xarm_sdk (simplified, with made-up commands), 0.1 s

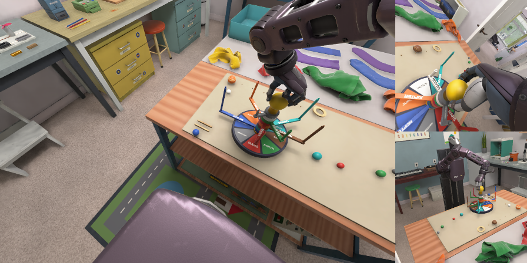R 501 32 195, -1 0 -100, 40 -92 0, 45, tips 12 10 104, 20 67 105, 5 68 106, -8 35 47, -18 34 43. Base. Camera 108 41 515, 43 32 -85, 59 -80 0
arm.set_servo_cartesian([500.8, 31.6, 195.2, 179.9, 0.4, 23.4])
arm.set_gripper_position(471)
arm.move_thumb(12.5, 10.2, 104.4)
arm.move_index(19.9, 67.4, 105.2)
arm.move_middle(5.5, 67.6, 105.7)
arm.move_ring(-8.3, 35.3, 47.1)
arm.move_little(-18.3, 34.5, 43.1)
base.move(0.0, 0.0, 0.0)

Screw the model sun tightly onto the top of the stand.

arm.set_servo_cartesian([500.3, 31.5, 194.9, 180.0, 0.5, 24.6])
arm.set_gripper_position(321)
arm.move_thumb(12.0, 15.2, 103.9)
arm.move_index(19.9, 64.9, 105.2)
arm.move_middle(5.5, 64.6, 105.2)
arm.move_ring(-8.4, 35.1, 47.6)
arm.move_little(-17.7, 33.7, 43.7)
base.move(0.0, 0.1, 0.0)
